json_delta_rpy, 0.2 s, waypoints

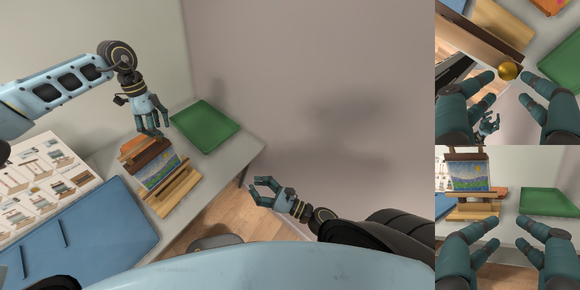R 297 -185 166, 71 67 -21, 68 -73 0, 22, tips 19 -19 131, 19 19 131, -19 19 131, -19 -19 131. L 493 130 326, -16 -13 -98, 94 -31 -11, 34, tips 18 25 131, 19 -25 131, -19 -25 131, -19 25 131. Base. Camera 125 -12 696, 58 -10 -81, -17 -99 0

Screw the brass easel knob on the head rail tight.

{"right": {"position": {"x": -0.1, "y": 0.0, "z": 0.0}, "rotation": {"roll": -0.1, "pitch": 0.0, "yaw": 0.0}, "thumb": {"thumb_x": 0.0, "thumb_y": -0.2, "thumb_z": 0.1}, "index": {"index_x": 0.0, "index_y": -0.2, "index_z": 0.7}, "middle": {"middle_x": 0.0, "middle_y": 0.1, "middle_z": 0.2}, "ring": {"ring_x": 0.0, "ring_y": 0.5, "ring_z": 0.0}}, "left": {"position": {"x": 10.3, "y": -0.5, "z": -1.6}, "rotation": {"roll": 6.2, "pitch": 2.4, "yaw": 34.7}, "grip": 0.31, "thumb": {"thumb_x": 0.0, "thumb_y": -0.1, "thumb_z": 0.0}, "index": {"index_x": 0.0, "index_y": -0.7, "index_z": 0.3}, "middle": {"middle_x": 0.0, "middle_y": -0.3, "middle_z": 0.1}, "ring": {"ring_x": 0.0, "ring_y": 0.3, "ring_z": 0.1}}, "base": {"forward": 0.0, "left": -0.1, "turn_left": 0.0}}
